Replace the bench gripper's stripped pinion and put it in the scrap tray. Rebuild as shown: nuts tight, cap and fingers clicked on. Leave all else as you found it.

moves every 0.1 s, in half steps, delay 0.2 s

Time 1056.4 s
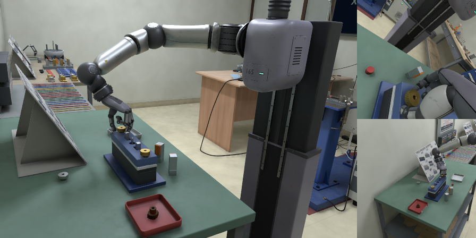C518 R458586474500600499597500524020t513517604i513562605m505536562r492534555e479513519

R500496500503354501500t499500501
R500496500501354502500e501480476
R502496499501354502500
R502498499501354502500
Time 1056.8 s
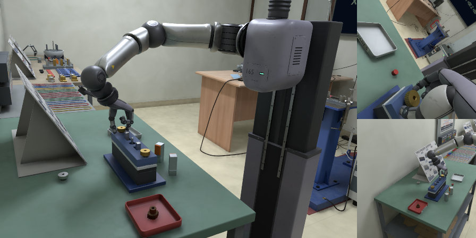C518 R458586474500600500560500580020t513517605i513562605m505536562r492534555e479511511

R502498499501354502500
R502498499502354499500
R502498499502354499500
R504498498500354500500
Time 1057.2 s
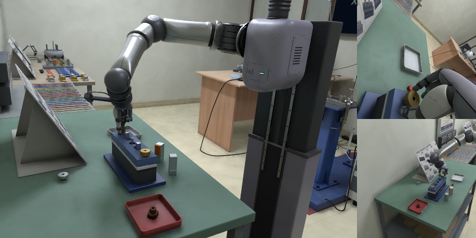C518 R457586474500600500475500597020t512517605i513562605m505536562r492534555e479506513

R504498498500354500500e507476577
R506496498500354500500
R506496498501354502500
R506496498501354502500
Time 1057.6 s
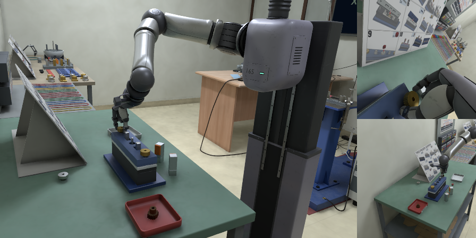C518 R457586474501600500413501550020t512517605i513562605m505536562r492534555e480501524

R506498498500354500500
R504498498500354500500
R504498498498360501500e544516609
R502498499497396503500
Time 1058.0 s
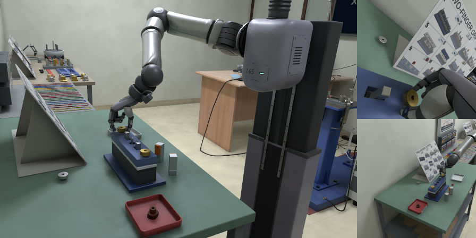C518 R458586474501600501401501484020t512517605i513562605m505536562r492534555e484500541

R502498499497440503500
hold
hold
hold
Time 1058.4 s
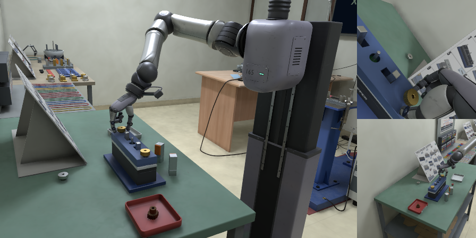C518 R458586474500600500419500442020t512517605i513562605m505536562r492534555e488502551

hold
R500498500500502500500t500506500i500496500
R502500499500504500500i500495500
R502500499500506500500t500507500i500495500
R502500499500508500500t500504500i500495500
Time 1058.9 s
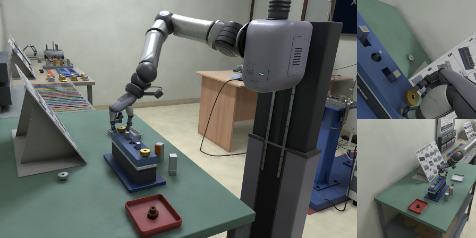C518 R458586474500600500418500442015t512521605i513559605m505536562r492534555e488502551

R502498499500508500500t500502499i500498500
R501498497500508500500t501508497i501492498m500500499r500500499
R501500497502510499500t502515496i502486496m500500497r500500497
R501500497502518499500t502518494i502483494
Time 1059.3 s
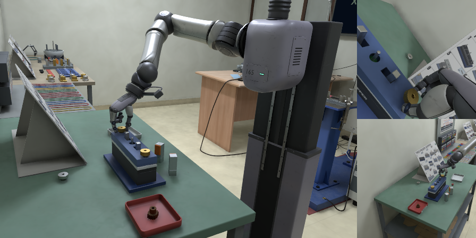C518 R458586474500600499416500446012t512522605i513557606m505536562r492534555e488502550

R502498499502552499500i502484495m500500497
R502498499500592500500t502518494i502484495m500500497r500500498
R500498500500624500500r500500498
R499498498501640502500m500500497r500500498e461498388
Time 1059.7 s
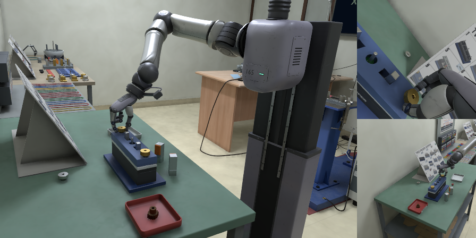C518 R458586474501600500406501465011t512523604i513556605m505536558r492534552e486501546

R499498498501644502500
R502498499501646502500m500500498r500500498
R502498499501646502500
R502498499501646502500t504519495i502486496m500501498r500501498
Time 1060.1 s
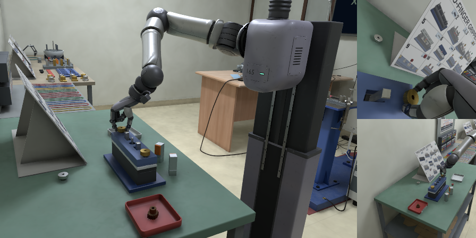C518 R458586474501600500405501530012t511522604i513555605m505536555r492534550e480501528

R502498499502646499500
R502498499502646499500
R502498499500646500500
R500498500500648500500t506520494r500501499
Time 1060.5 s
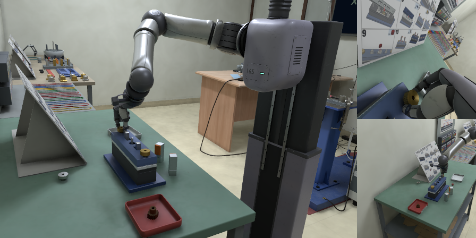C518 R458586474500600500463500593012t510521605i513555605m505537553r492535548e479504515

R500498500500648500500
R500498500500648500500
R498498501500646500500
R498498501500646500500
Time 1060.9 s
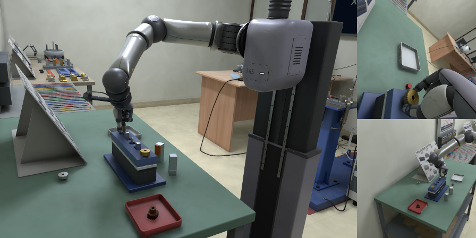C518 R458586474500600500540500592012t511522604i513555605m505537553r492536547e479510510

R499498503498648501500e496530547
R499498503498648501500
R499498503498648501500
R499498503497648499500
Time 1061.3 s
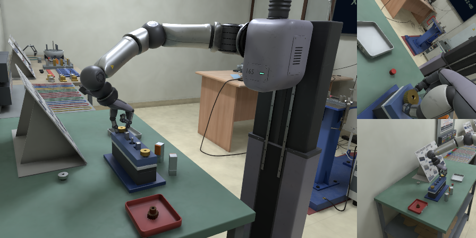C518 R458586473499600500593500537012t511522604i513555605m505537553r492536547e478514516

R499498503499648498500
R499498503497648499500
R500498504500648500500
R500498504498650501500
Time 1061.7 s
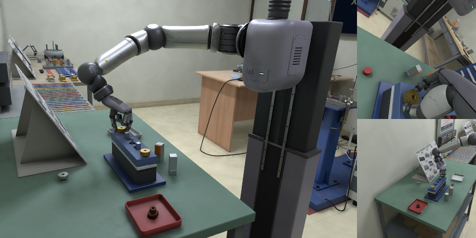C518 R458586473500600501592500460012t511523604i513556605m505537553r492536547e480514531

R500498504498650501500
R502498504496642502500
R503496501496604500500
Rt505516495i503483494
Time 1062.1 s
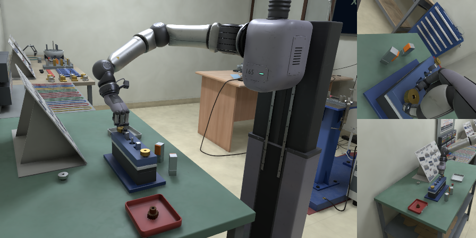C518 R458586474500600502536502407011t512524604i512557606m505537553r492536547e486512549

R502496499496526500500
hold
hold
hold
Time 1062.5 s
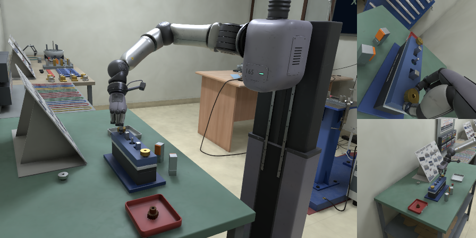C518 R458586474501600500511500401011t513524604i513557605m505537553r492536547e489512553

R503498501499498503500t503513497i502487497
R503498501499494503500t501504499i501495499
R503498501499490503500t500499500i500501500
R503498501501478502500t500498500i500502500
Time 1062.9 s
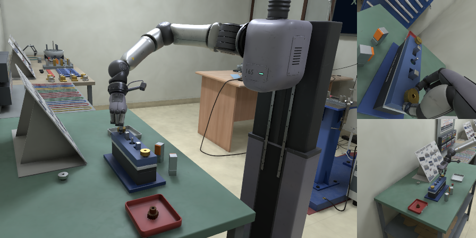C518 R458586474501600500511500401012t512523605i513557605m505537553r492536547e489512553

R502498499501442502500t500497500i500503500
R502498499501404502500t500497500i500503500
R499498498500374500500
R501498497499360498500
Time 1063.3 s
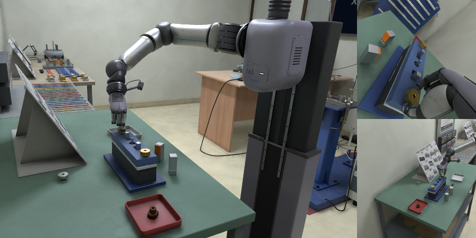C518 R458586474500600501535501406017t512521604i513561605m505537553r492536547e486512549

R501498497499354498500t500497500i500499500m500499503r500499503
R503498497497354499500m500499504r500499504
R503496497499354498500m500500505r500499504
R504496498500354500500m500500505r500499504
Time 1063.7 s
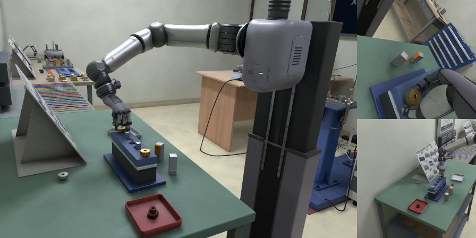C518 R458586474500600500590500456019t512518604i513561605m505536556r492535549e480513532

R502496499501352502500m500500504r500499503
R502498499501352502500m500500503r500499503
R500498500503352501500i500501500e499492437
R500498500503352501500m500500502r500500502
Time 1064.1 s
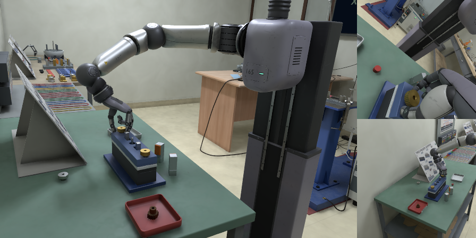C518 R458586474500600499594501534019t512517604i513561605m505536561r492534554e478513516

R500496500503352501500m500500501
R502496499501354502500
R502496499501354502500
R502498499500354500500
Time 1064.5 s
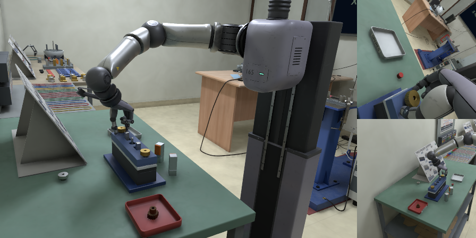C518 R458586474500600499532501595020t512517604i513562605m505536562r492534555e479510511

R502498499502354499500
R504498498502354499500
R504498498501354502500e504470566
R504498498501354502500
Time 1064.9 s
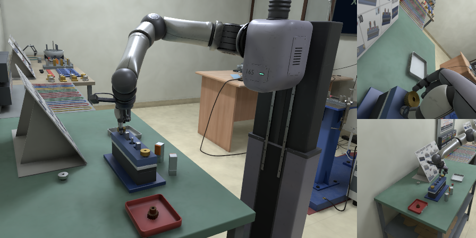C518 R457586474500600500464500593020t512517604i513562605m505536562r492534555e479504515

R504498498500352500500
R506496498500352500500
R506496498500352500500e527496619
R506498499500354500500
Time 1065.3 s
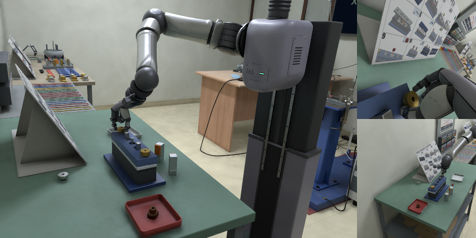C518 R457586474501600500405501530020t512517605i513562605m505536562r492534555e480501528

R504498500499354503500
R504498498499360503500
R504496498497396503500
R501496497
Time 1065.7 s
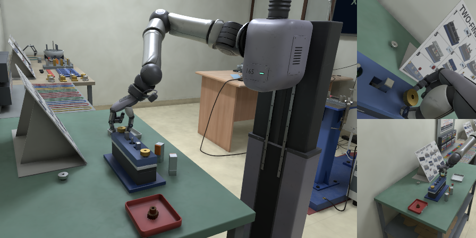C518 R458586474501600501407501463020t512517605i513562605m505536562r492534555e486501546

R499498498
hold
hold
hold
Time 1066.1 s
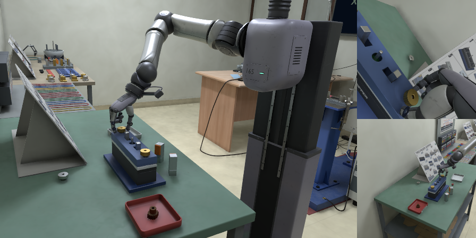C518 R458586474500600499420499440020t512517605i513562605m505536562r492534555e488502551

R502500499502502499500t500505500i500495500
R502500499502504499500
R502500499502506499500t500505500i500494500
R502498499500508500500t500505500i500494500
R502498499500508500500t500501500i500498500
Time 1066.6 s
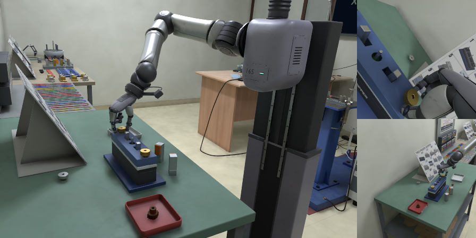C518 R458586474500600500419500441014t512521605i513558606m505536562r492534555e488501550

R502500499500508500500t501507498i501493498r500500499
R502500499500510500500t502513496i502486495m500500497r500500497
R502500499500518500500t502517495i502483494
R502498499500552500500
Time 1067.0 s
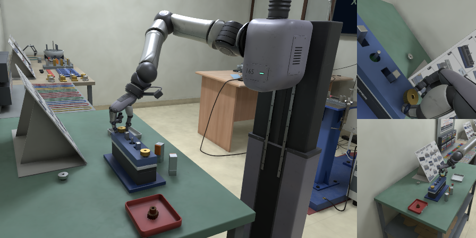C518 R458586474500600500416500445012t512522604i513556605m505536561r492534554e488502550

R502498499500592500500i503483495m500500497r500500498e472498440
R502498499500624500500r500500498
R501498497501640502500m500500497r500500498
R501498497501644502500
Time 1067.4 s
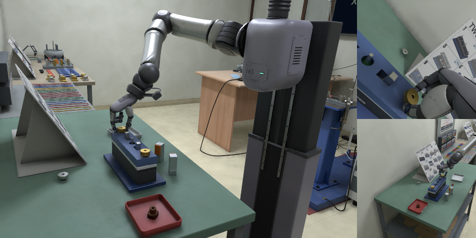C518 R458586474501600500404501472011t512522604i513555605m505537558r492534552e484501543

R503498497501646502500t503517495i501485495m500500497r500500498
R501498497501646502500e481518395
R501498497503648501500
R501498497502648499500t505518495m500501498r500501498
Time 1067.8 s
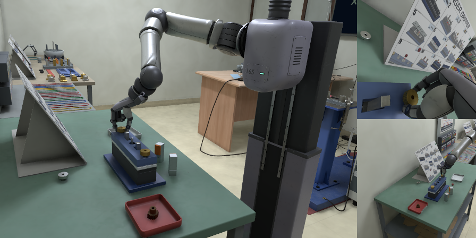C518 R458586474500600499412501547012t510521604i513554605m506537555r492534550e480501525

R501498497502648499500
R501498497500648500500
R499498498500646500500
R499498498500646500500t506518495r500501499
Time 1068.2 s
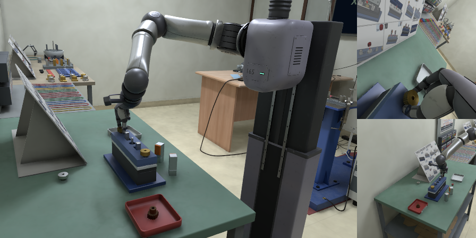C518 R458586474500600500471500596012t510521604i513554605m506537553r492535548e479506513

R499498498500648500500
R498498501500648500500t506519494e498536510
R498498501500648500500
R496498502500648500500
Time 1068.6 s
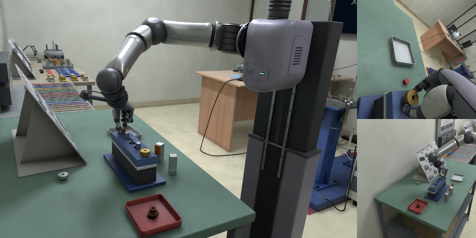C518 R458586473500600500548500588012t511522604i513555605m506538553r492536547e479511511

R497498503500648500500t505517495
R497498503498648501500
R497498503498648501500
R498496505498650501500
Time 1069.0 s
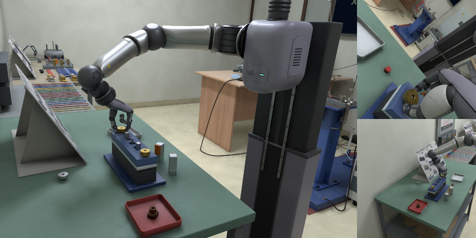C518 R458586473500600501596500528012t511522604i512555605m506538553r492536547e478515518

R500496504498650501500
R500498504497650499500
R500498504497650499500
R500498504497648499500
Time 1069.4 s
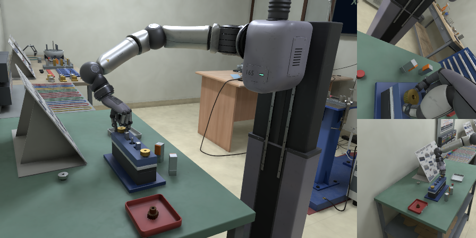C518 R458586473499600501582501443012t511522604i512556605m506538553r492536547e481514536

R500498504498642501500
R501496502496604502500
R503496501496562500500
hold
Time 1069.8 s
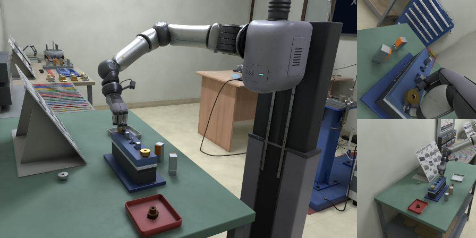C518 R458586474500600502528502404011t512524604i512557605m506538553r492536547e487512551

hold
hold
hold
R503498501499498503500t504512497i502487496
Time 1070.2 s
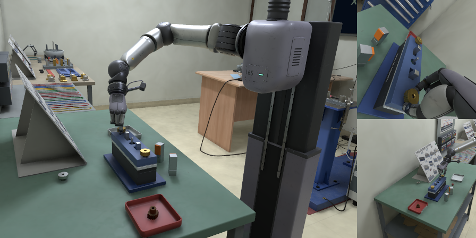C518 R458586474501600500510500401011t512523604i512557605m506538553r492536547e489512553

R503498501499494503500t501504499i500495499
R503498501499488503500t500499500i500501500
R503498501501478502500t500498500i500502500
R503498501501444502500t500497500i500503500
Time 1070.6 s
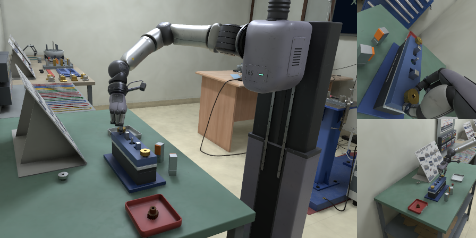C518 R458586474501600500513500401013t512522604i512558606m506538553r492536547e488512553

R500498500501406502500t500496500i500503500
R499498498500374500500i500503500
R500498496497360499500
R503498497499354498500
